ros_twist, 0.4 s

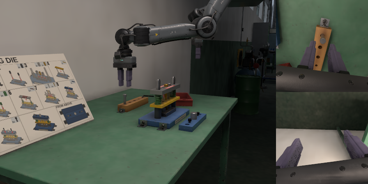R 245 -306 1067, 0 0 -100, 0 100 0, 94. L 523 455 977, -1 1 -100, 98 -21 -1, 30. Base. Camera 139 1605 1160, 27 -95 -18, -96 -27 0

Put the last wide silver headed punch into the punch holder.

right_twist: {linear: {x: 0.000, y: 0.000, z: 0.000}, angular: {x: 0.00, y: 0.00, z: 0.00}}
right_gripper: {position: 0.094}
left_twist: {linear: {x: 0.005, y: -0.003, z: -0.019}, angular: {x: 0.00, y: 0.00, z: 0.00}}
left_gripper: {position: 0.030}
cmd_vel: {linear: {x: 0.000, y: 0.000}, angular: {z: 0.000}}
